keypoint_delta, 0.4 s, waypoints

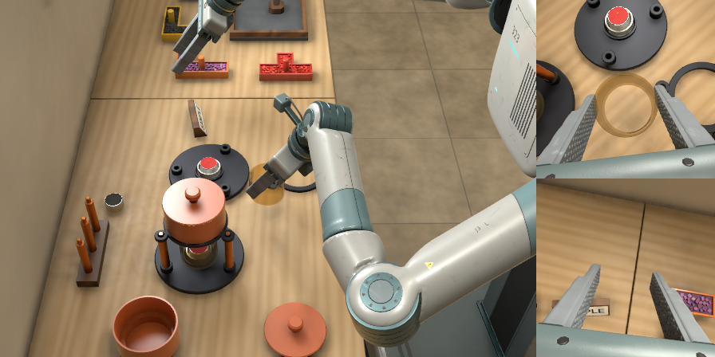R -195 982 1284, -58 82 -3, -5 0 100, 64. L 3 1031 954, -40 86 30, 60 0 80, 73. Base. Camera 1122, 1 73 68, 100 -1 0

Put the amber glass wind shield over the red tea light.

R500500500 L398492585484500492501499491 B500500500
